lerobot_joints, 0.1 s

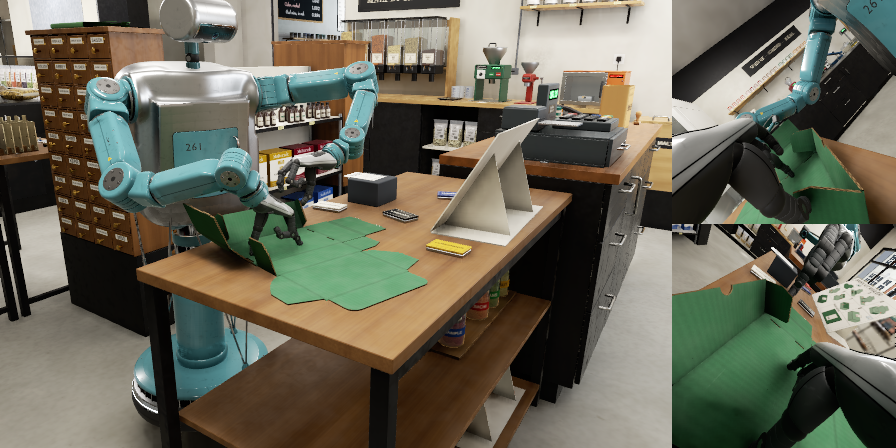R joints 60 13 -42 75 -113 82 133, 550 -39 12, 1 -1 -100, 9 100 -1, 75, tips 15 -14 121, 16 108 123, 6 44 74. L joints 115 42 -131 103 15 31 64, 468 61 101, 2 -51 -86, -3 86 -51, 43, tips 16 -5 122, 15 -83 118, 6 -44 74. Torso joints 243. Base. Camera 1520 -668 425, -73 61 -30, 64 77 0
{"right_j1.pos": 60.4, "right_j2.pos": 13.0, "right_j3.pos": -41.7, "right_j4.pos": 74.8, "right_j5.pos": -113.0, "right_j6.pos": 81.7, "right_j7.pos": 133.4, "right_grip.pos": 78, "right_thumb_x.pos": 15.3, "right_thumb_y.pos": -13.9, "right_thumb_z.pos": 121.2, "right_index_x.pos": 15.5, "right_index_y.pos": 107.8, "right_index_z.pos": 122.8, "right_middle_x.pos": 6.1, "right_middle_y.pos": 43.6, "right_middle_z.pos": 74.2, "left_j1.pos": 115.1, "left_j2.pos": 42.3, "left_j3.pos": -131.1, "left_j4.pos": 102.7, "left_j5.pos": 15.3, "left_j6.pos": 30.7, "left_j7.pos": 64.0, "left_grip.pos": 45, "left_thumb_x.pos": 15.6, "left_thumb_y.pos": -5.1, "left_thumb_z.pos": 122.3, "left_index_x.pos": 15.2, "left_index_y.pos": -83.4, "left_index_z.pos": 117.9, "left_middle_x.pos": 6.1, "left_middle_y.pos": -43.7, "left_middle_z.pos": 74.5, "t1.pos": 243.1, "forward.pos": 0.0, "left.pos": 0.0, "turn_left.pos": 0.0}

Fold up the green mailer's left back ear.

{"right_j1.pos": 58.8, "right_j2.pos": 12.7, "right_j3.pos": -41.7, "right_j4.pos": 72.5, "right_j5.pos": -112.6, "right_j6.pos": 79.7, "right_j7.pos": 130.6, "right_grip.pos": 62, "right_thumb_x.pos": 12.0, "right_thumb_y.pos": -5.8, "right_thumb_z.pos": 122.4, "right_index_x.pos": 15.2, "right_index_y.pos": 112.4, "right_index_z.pos": 119.9, "right_middle_x.pos": 6.1, "right_middle_y.pos": 43.7, "right_middle_z.pos": 74.2, "left_j1.pos": 123.6, "left_j2.pos": 43.9, "left_j3.pos": -135.7, "left_j4.pos": 109.1, "left_j5.pos": 13.9, "left_j6.pos": 24.3, "left_j7.pos": 70.3, "left_grip.pos": 31, "left_thumb_x.pos": 15.6, "left_thumb_y.pos": -16.1, "left_thumb_z.pos": 107.3, "left_index_x.pos": 16.2, "left_index_y.pos": -75.4, "left_index_z.pos": 107.9, "left_middle_x.pos": 6.1, "left_middle_y.pos": -43.8, "left_middle_z.pos": 74.6, "t1.pos": 242.9, "forward.pos": 0.0, "left.pos": 0.1, "turn_left.pos": 0.0}
